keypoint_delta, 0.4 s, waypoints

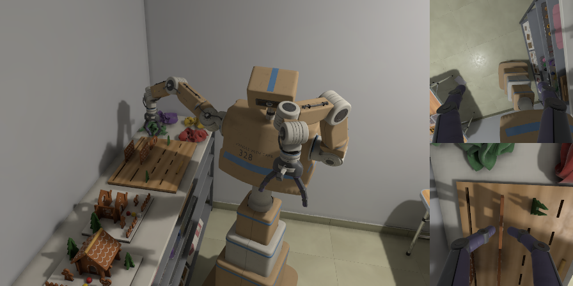R -347 994 1751, 0 100 -1, 98 0 -17, 20, tips 0 -19 146, 0 18 146. L 243 694 834, 0 100 0, -88 0 47, 126, tips 0 75 146, 0 -74 147. Base. Camera 1094, 2 51 86, 100 -3 0

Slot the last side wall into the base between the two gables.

R500529500494499504503500501i500500500 L500500500 B500500500
